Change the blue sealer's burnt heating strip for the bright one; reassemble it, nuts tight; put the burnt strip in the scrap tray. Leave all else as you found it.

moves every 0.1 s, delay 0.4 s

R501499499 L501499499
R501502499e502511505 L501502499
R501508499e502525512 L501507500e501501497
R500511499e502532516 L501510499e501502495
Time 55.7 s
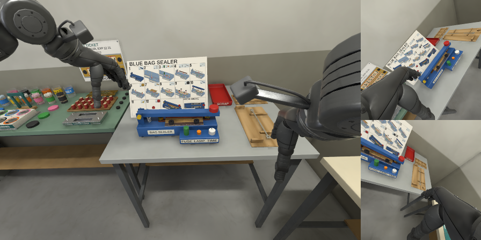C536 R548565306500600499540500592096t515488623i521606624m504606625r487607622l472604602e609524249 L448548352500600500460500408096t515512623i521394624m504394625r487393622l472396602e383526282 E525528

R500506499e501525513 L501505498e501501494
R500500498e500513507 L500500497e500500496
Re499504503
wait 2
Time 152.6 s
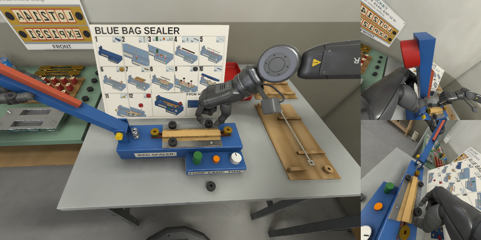C550 R524590324500600500402500518015t515525625i515567626m507543574r490540566l478539559e610515282 L428551311598517506506500400016t515475624i515434626m506455562r490457555l478459551e366551208 E496540

R501500499500459499500t501511497i501490497m500500497r500500497l501500497
R502500500500446500500t501512497i502489497
R501499500500441500500i502489497m500500497r500500497e469519533 Lt504485496
R501499499500437500500i502488497m500500497r500500497l501500498
R500499499500437500500t499511497m500500497l500500498
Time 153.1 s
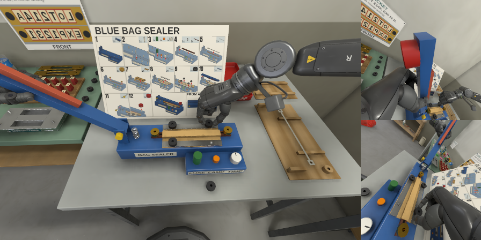C550 R524590324501600500400501498009t515529624i515564625m507543573r490540565l478539559e610519284 L428551311598517506506500400016t515475624i515434626m506455562r490457555l478459551e366551208 E496540

R501500499500438500500m500500497r500500497l500500498
R501500499501437499500m500500497r500500497l500500498e450502522
R501500499501437499500
R500500499501437499500m500500497r500501498l500501498e455484508
R500500499501437499500e457472501
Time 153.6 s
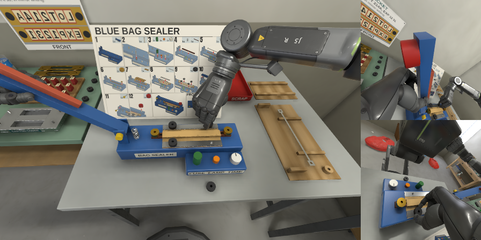C550 R524590324499600500464500407008t516530624i515563626m507544568r490540560l479539555e589531302 L428551311598517506506500400016t515475624i515434626m506455562r490457555l478459551e366551208 E496540

R500499499502437499500e465468495
R501499499501437499500t498511497m500501498r499501499l500501499e476475494
R501500499501437499500
R501500499501436499500e494475489
R501500499501437500500r500501499l500501499
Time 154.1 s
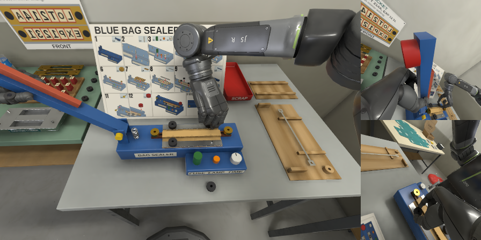C550 R524590324499600500569501427008t517530624i515563626m507544564r490541558l479540552e569522305 L428551311598517506506500400016t515475624i515434626m506455562r490457555l478459551e366551208 E496540

R501499498501437500500e515480487
R501500498501438500500
R500500498501436500500
R500499498501437501500
R501499498501437501500
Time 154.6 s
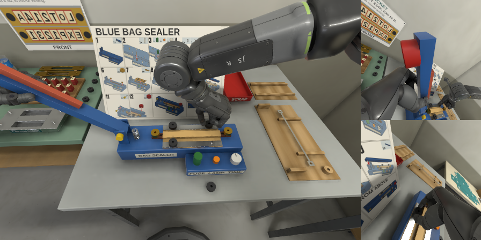C550 R524590324500600499598500519009t516530624i515563626m507545563r490542556l478542551e568513301 L428551311598517506506500400016t515475624i515434626m506455562r490457555l478459551e367551208 E496540

R501500498501437501500
R501500497501440500500
R501500497501443501500
R501500498501448501500e543517475
R501499498501454501500
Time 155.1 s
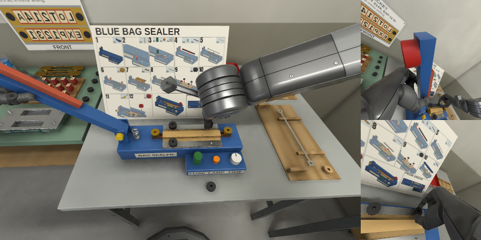C550 R524590324500600499526501597009t516530624i515563626m507545563r490542556l478542551e588512295 L428551311598517506506500400016t515475624i515434626m506455562r490457555l478459551e366551208 E496540

R501499498501460501500
R501499499500464501500
R501499499501476501500
hold
hold
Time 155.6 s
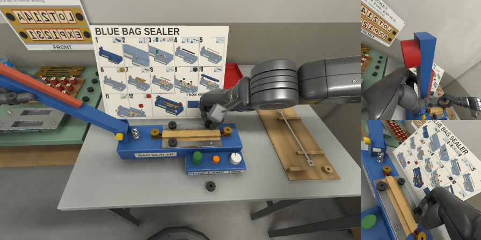C550 R524590324501600500434501575009t515530624i515564626m507545563r490542556l478542551e613522283 L428551311598517506506500400016t515475624i515434626m506455562r490457555l478459551e366551208 E496540

hold
R501499499t499506498i501493498r500501500
R501498499500502500500t500501500i500499500r500501500
R501499499499514500500t500499500i500501500r500499500e500505503
R501499499499528500500t500499500i500502500r500499500 Lt502485497
R501499499500537501500t500498500i500502500
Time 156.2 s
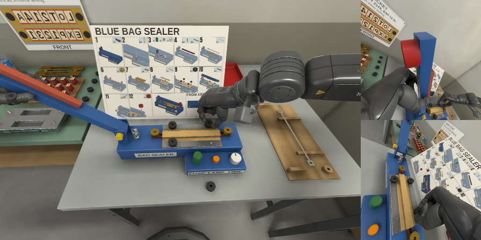C550 R523590324500600501420500560009t515530624i515563626m507545563r490542556l478542551e615525282 L428551311598517506506500400016t515475624i515434626m506455562r490457555l478459551e366551208 E496540

R501498499501542500500t500497500i500502500
R500499499500548500500t501495500i500505500m500499504r500500503l500499501
R500499499500553500500t500496500i500504499m500499506r500499504l501498505
R500500500500557500500i500502499m499500506r500499507l500498504
R501499500500561500500m499500506l501498504e442485526
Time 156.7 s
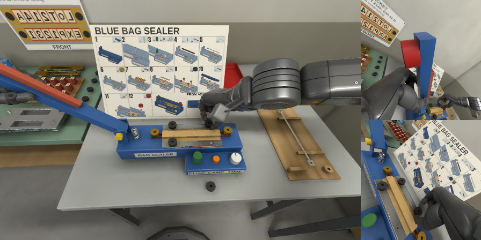C550 R524590324500600500457500590014t515527624i515567626m507545563r490542556l478542551e610523286 L428551311598517506506500400016t515475624i515434626m506455562r490457555l478459551e366551208 E496540

R501500499499563500500i500499500m500500506r500500504l501499504
R501499498499563500500m500500502r500500502l501499504e447494517
R501500498499563500500m500500502r500500502l500500503e450490510
R501499499499562500500m500500502r500500502e456490505
R501499499500563500500m500500502e467498505
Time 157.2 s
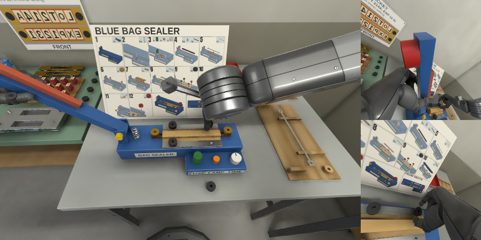C550 R524590324500600501556500583018t515524624i515571625m506543572r490540563l479539556e585516298 L428551311598517506506500400016t515475624i515434626m506455562r490457555l478459551e366551208 E496540

R501500499500563500500
R501500499500562500500e490512507
R502499499499562501500
R502499499500562501500e507510504
R502499499500562501500
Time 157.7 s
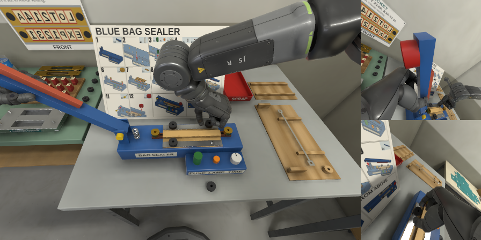C550 R524590324500600501599500486018t515523624i515570625m506543574r490540566l478539559e566515302 L428551311598517506506500400016t515475624i515434626m506455562r490457555l478459551e367551208 E496540

R501499499500563500500e522504498
R501500499499563501500
R501499499500561501500
R502499498500561501500e548503486
R501498498500562501500
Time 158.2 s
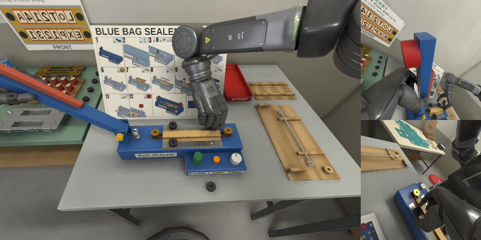C550 R524590324500600501530500404018t515523624i515570625m506543574r490540566l478539559e571519304 L428551311598517506506500400016t515475624i515434626m506455562r490457555l478459551e366551208 E496540

R501498498500562501500e552501475
R501499499501561501500e550501471
R501499499501562501500e542494468
R500498498501562501500
R500498497501553501500
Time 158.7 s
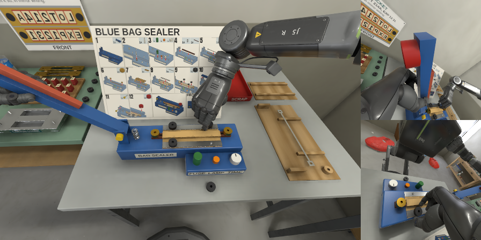C550 R524590324501600500435500424018t515523624i515570625m506543574r490540566l478539559e589520298 L428551311598517506506500400016t515475624i515434626m506455562r490457555l478459551e366551208 E496540

R500498497501529501500
hold
hold
hold
Rt500505500i500496500
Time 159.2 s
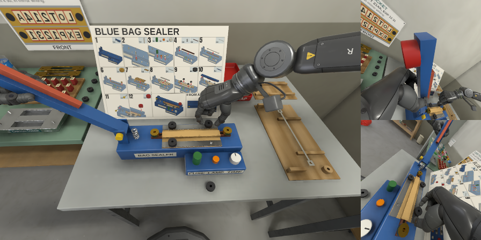C550 R524590324500600500402500517018t515523624i515570625m506543574r490540566l478539559e605509282 L428551311598517506506500400016t515475624i515434626m506455562r490457555l478459551e366551209 E496540

R501499499500501500500i500491500e501503501
R500500499t500505500i500495500e504506501
R501500499500496500500t500505500i500495500
R501500499501475500500t500502499i500497499
R502500499501454500500t501507498i501493498m500500499r500500499l500500499
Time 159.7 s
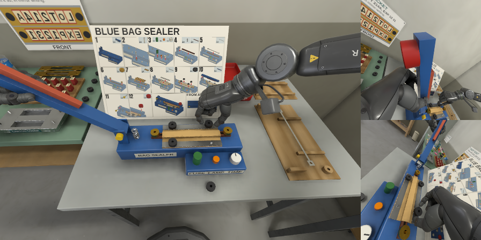C550 R524590324500600500402500519013t515527625i515567625m506543574r490540566l478539559e606509281 L428551311598517506506500400016t515475624i515434626m506455562r490457555l478459551e366551208 E496540

R502500500500442500500t501511497i502490497m500500497r500500497l501500497
R501499500499438500500i502489497
R501499499500438500500i502488497m500500497r500500497l501501497e459513533
R501499498500437500500m500500497r500500497l501501497
R501499499500437499500m500500497e450503524
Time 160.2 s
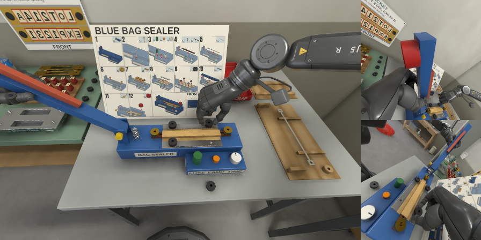C550 R524590324500600501406501465009t516530624i515564625m506544573r490540565l479539558e605522290 L428551311598517506506500400016t515475624i515434626m506455562r490457555l478459551e366551208 E496540

R501500499500437499500t499510497m500500497r500500497l500500498
R501500499501437499500e454497514
R501500499501438499500m500500497r500501497l500500498
R501499499501437499500e464481502
R501499499501437499500m500500497r500501498l500501498e470475496
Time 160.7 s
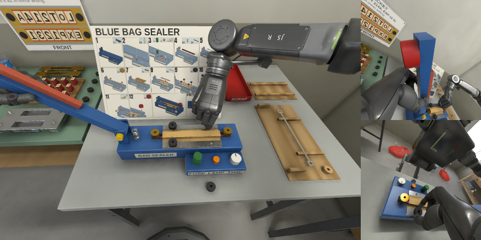C550 R524591324499600500491500400009t516529624i516563625m507544568r490540560l479540554e582528304 L428552312598517506506500400016t515475624i515434626m506455562r490457555l478459551e366551208 E496540

R501499499502437499500
R501500499502437499500m500501498r499501498e487476491
R501499499501437499500
R501499499501438499500e508480489
R501499499501437500500
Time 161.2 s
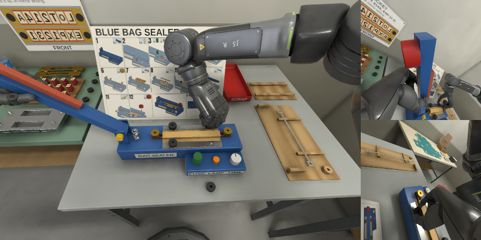C550 R524591324499600500579500439009t516530624i516563625m507544565r491541557l479540552e569522305 L428551311598517506506500400016t515475624i515434626m506455562r490457555l478459551e366551208 E496540

R501499499501436500500
R501500498501437500500
R500499498501436501500
R500499498500437501500
R501499498500437501500
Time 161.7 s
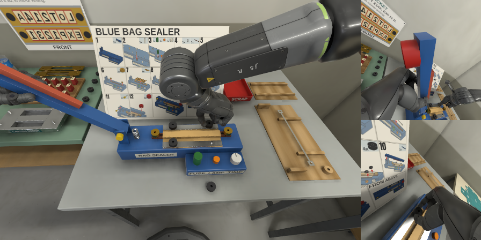C550 R524590324500600500584500554009t516530624i516563626m507545563r490542556l478541551e574512300 L428551311598517506506500400016t515475624i515434626m506455562r490457555l478459551e366551208 E496540

R501499497501440500500e557518474
R501499497501445501500
R501499498501450501500
R501499498501456501500e527514482
R501499498501460501500
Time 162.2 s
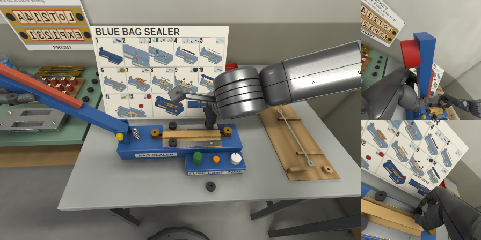C550 R524590324501600499490501600009t516530624i516563626m507545563r490542556l478541551e602517290 L428551311598517506506500400016t515475624i515434626m506455562r490457555l478459551e366551208 E496540

R501499498500466501500
R501499499500480501500
R501499499501492501500t499505499i501492498m500500499r500501500l500501500
Rt498503499i500495498m500500501r500501501
Rm500500502r500500502l500500502
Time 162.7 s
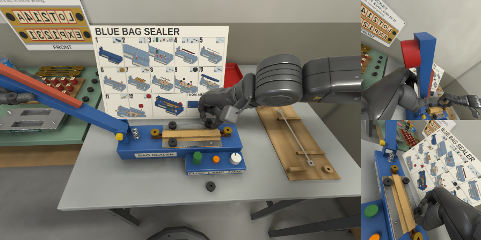C550 R524590324501600500424500565009t515530624i516563626m507545563r490542556l478541551e615525282 L428551311598517506506500400016t515475624i515434626m506455562r490457555l478459551e366551208 E496540

Rt499503499m500499503
R501499499m500500502
Rt500502500i501497500m499500500
R501498499t500500501i500500501m500501499r500500499l500501499
R501498498499509500500t500499500i500501500e500501501
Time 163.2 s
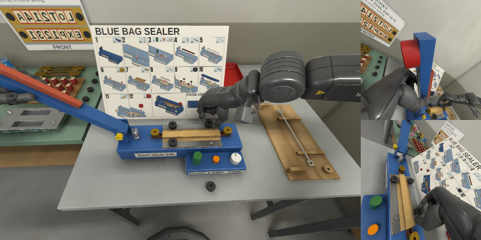C550 R524590324500600501420499559010t515529624i515564625m507544565r490542558l478541553e616526282 L428551311598517506506500400016t515475624i515434626m506455562r490457555l478459551e366551208 E496540

R501499498499524500500t500498500i500502500l500500499e497506506
R501499499500534500500t500497499i500502499e494510512
R501499500500540500500t500496500i500503500
R501499499500545500500t500498500
R500499499500551500500t500499500i500502500
R500499499500556500500m500499503r500500502l500500501e450482529
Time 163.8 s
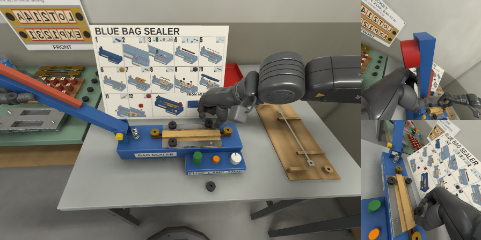C550 R524590324500600500429500571012t515528624i515566626m507545564r490542557l478542552e615527283 L428551311598517506506500400016t515475624i515434626m506455562r490457555l478459551e366551208 E496540

R500499500500560500500t500499500m500499505r500500504l501497503
R501499500500562500500m500500506r500499503l501498504e441488525
R501500499500563500500m499500506r500500502l501499502
R502500499499563500500m500499504r500498504l501500502e455508519
R501499498499563500500m500499503
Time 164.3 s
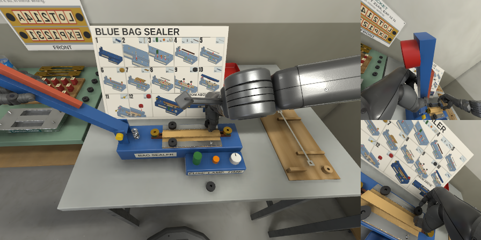C550 R524590324500600500517500599017t515525624i515569625m507544566r490542558l478541552e594522297 L428551311598517506506500400016t515475624i515434626m506455562r490457555l478459551e366551208 E496540

R501500499499562500500m500500502l500500502
R501499499499562500500r500500502l500500502e478510508
R502499499499562500500 Lt503485496
R502499499500562500500l500500502
R501500499500562500500r500500501e503508502
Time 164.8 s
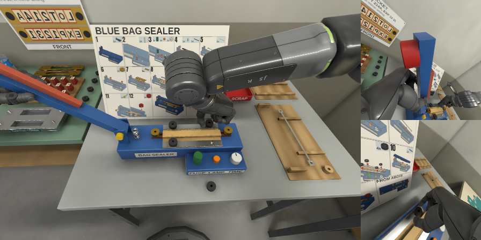C550 R524590324500600501596500528017t515524624i515570625m507543573r490540564l479539556e573524305 L428551311598517506506500400016t515475624i515434626m506455562r490457555l478459551e366551208 E496540

R501500499500562501500
R501499499501563501500
R502498499500562500500
R502498499500562500500e536499489
R501499499500562501500
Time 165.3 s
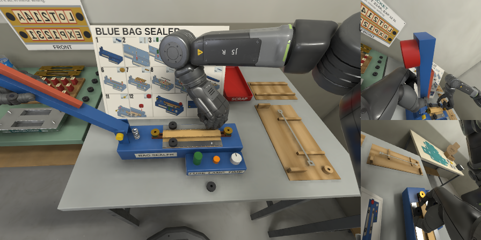C550 R524590324500600500567500426017t515524624i515570625m506543574r490540566l478539559e572529307 L428551311598517506506500400016t515475624i515434626m506455562r490457555l478459551e367551208 E496540

R501499499501562501500
R501499498500562501500
R501499498500562501500e545490469
R501499498501561501500
R501498498501558501500
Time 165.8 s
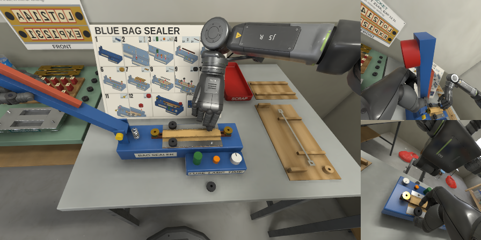C550 R524590324501600500462500408018t515524624i515570625m506543574r490540566l478539559e592529301 L428551311598517506506500400016t515475624i515434626m506455562r490457555l478459551e366551208 E496540

R501499498501556501500e518468468
R500498498501541502500
R500498498501519502500
hold
hold
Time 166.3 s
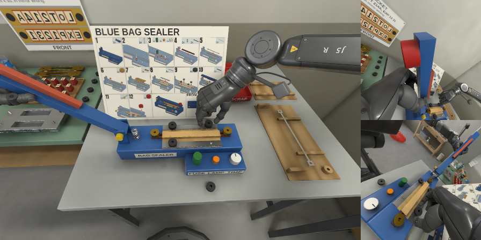C550 R524590324501600499402501481018t515524624i515570625m506543574r490540566l478539559e608524289 L428551311598517506506500400016t515475624i515434626m506455562r490457555l478459551e366551208 E496540

hold
R501499499t501504500i500495500
R501500499500501499500
Ri500495500
R501499499500496500500t500503500i500495500
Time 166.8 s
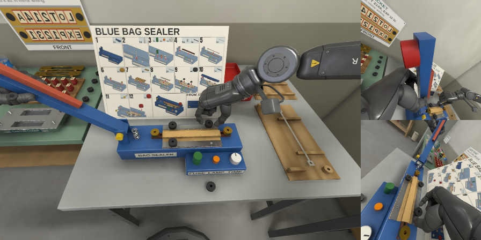C550 R524590324499600500402499518018t515524624i515570625m506543574r490540566l478539559e610516282 L428551311598517506506500400016t515475624i515434626m506455562r490457555l478459551e366551208 E496540

R501499499500478500500t500498500i500497500
R501500499501458500500t500503500i500496499m500500499r500500499
R502500500500446500500t500506499i501494498m500500497r500500497l501500498
R501499500500441500500t500507499i501493498
R501499499500438500500i501492497m500500497r500500497l501501497
